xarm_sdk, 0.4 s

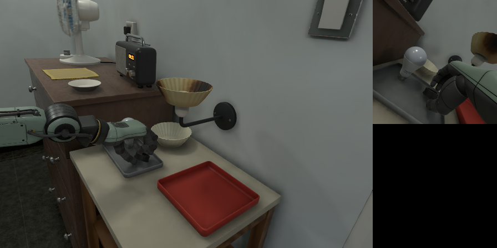R 650 117 37, 41 9 -91, 89 19 42, 36, tips 19 27 149, 31 83 150, 8 83 150, -13 49 80. Camera 474 -481 421, 44 80 -40, 89 -44 9
arm.set_servo_cartesian([649.7, 116.9, 36.8, 155.1, -0.2, 102.1])
arm.set_gripper_position(267)
arm.move_thumb(19.2, 27.4, 148.9)
arm.move_index(30.9, 82.8, 149.8)
arm.move_middle(8.1, 82.5, 149.8)
arm.move_ring(-13.3, 48.7, 79.6)

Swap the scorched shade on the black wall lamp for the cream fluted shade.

arm.set_servo_cartesian([635.3, 114.4, 37.8, 159.3, -0.1, 102.0])
arm.set_gripper_position(250)
arm.move_thumb(19.2, 29.4, 148.8)
arm.move_index(30.9, 82.9, 149.7)
arm.move_middle(8.1, 82.9, 149.7)
arm.move_ring(-13.3, 48.8, 79.8)
